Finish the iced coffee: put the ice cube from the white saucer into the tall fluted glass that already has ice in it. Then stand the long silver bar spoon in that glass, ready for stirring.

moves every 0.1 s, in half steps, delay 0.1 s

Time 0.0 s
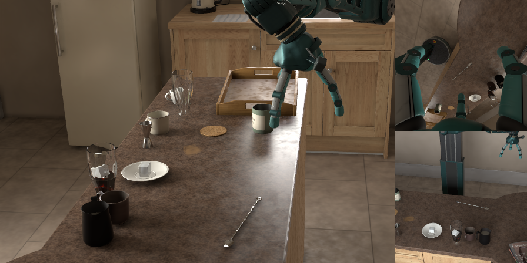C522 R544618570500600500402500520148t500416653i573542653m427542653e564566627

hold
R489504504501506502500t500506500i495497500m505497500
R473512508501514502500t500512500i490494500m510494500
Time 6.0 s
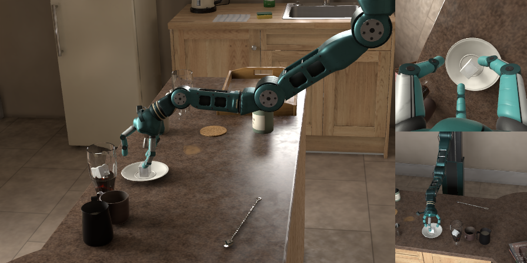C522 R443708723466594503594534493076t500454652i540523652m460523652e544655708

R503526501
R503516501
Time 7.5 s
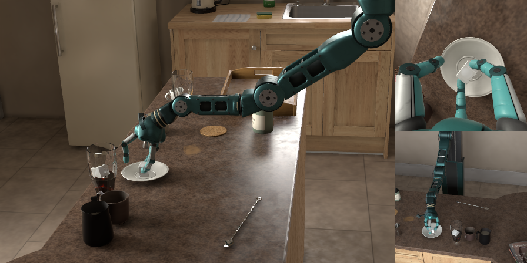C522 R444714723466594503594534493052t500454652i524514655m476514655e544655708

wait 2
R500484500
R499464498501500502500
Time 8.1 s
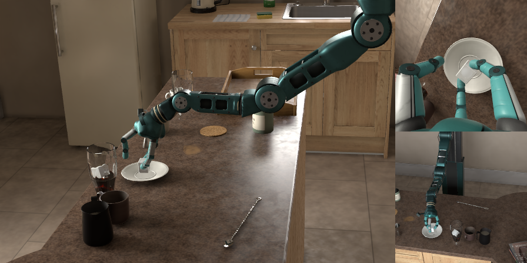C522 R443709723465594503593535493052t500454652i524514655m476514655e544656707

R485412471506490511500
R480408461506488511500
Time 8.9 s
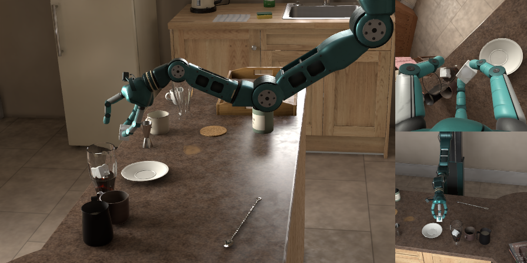C522 R433672703448586503585551512052t500454652i524514655m476514655e541652700

R458438426505488513500
R457448422503488514500
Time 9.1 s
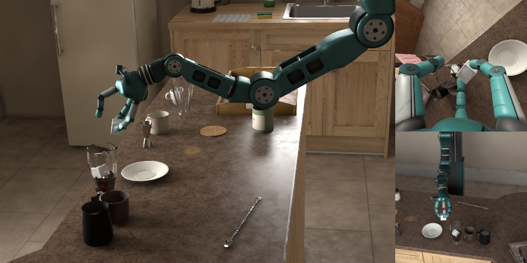C522 R428665696444583502582555516052t500454652i524514655m476514655e538648697

R457470422503488514500
R461492427502490512500
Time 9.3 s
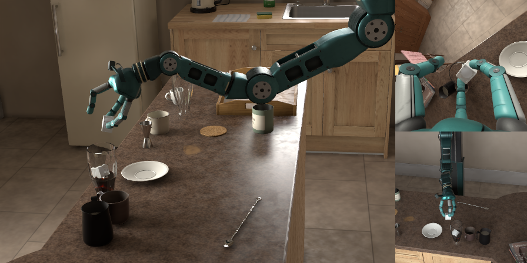C522 R424660687440580500579558520052t500454652i524514655m476514655e536644693

R473512448501492510500
R484524472
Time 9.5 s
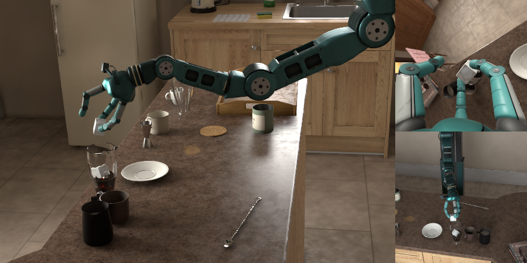C522 R420660679438578499576561524052t500454652i524514655m476514655e534640690

R495520491499498504500
hold
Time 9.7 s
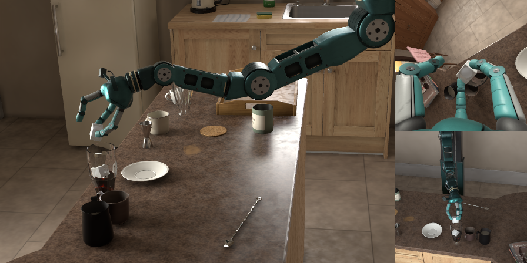C522 R418663677436577498574562525052t500454652i524514655m476514655e533639688

hold
hold
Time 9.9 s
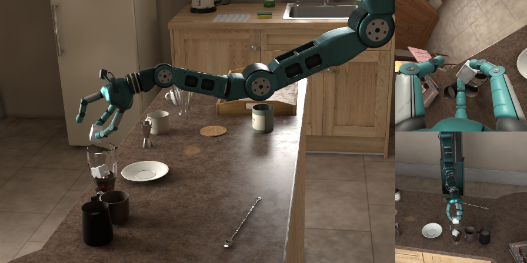C522 R418663677435576498574563525052t500454652i524514655m476514655e534639688

R499510503493498498500
R498520507487496498500
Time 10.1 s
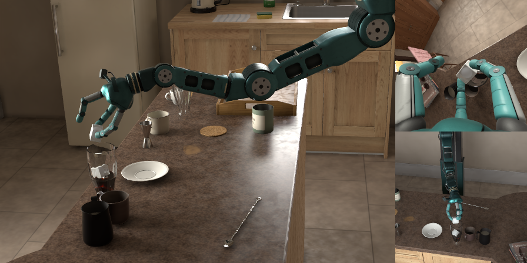C522 R418663677435576497574563525052t500454652i524514655m476514655e534639688

R499526509487498498500
R500532506489498500500
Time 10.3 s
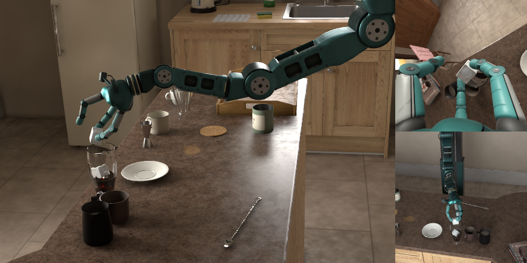C522 R418666678436577492574564522052t500454652i524514655m476514655e534639690

R501532502
R501528502
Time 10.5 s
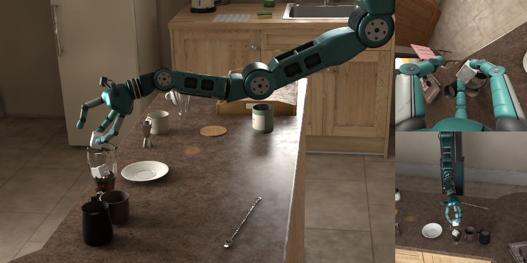C522 R418668678436577490574564521052t500454652i524514655m476514655e534640691

R502516499
hold
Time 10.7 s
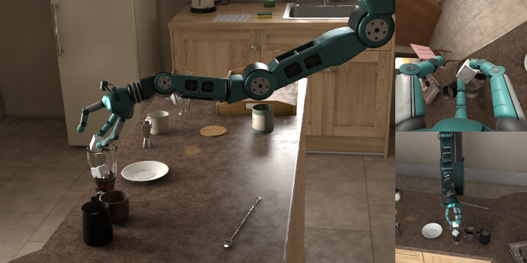C522 R418672678436576489574564521052t500454652i524514655m476514655e534640691

R500500500
hold
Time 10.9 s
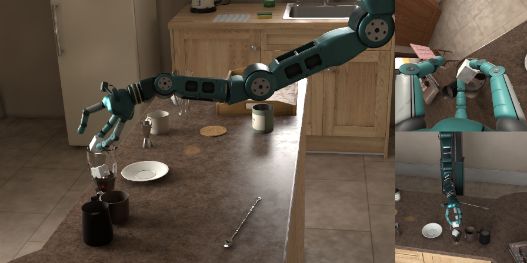C522 R418672678436576489574564521052t500454652i524514655m476514655e534640691

Ri502501500m498501500
Ri504502500m496502500
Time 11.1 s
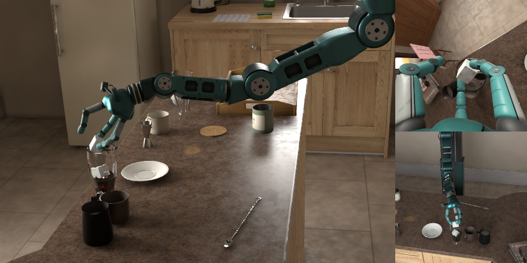C522 R418672678436576489574564521052t500454652i524514655m476514655e534640691

Ri505503500m495503500
hold
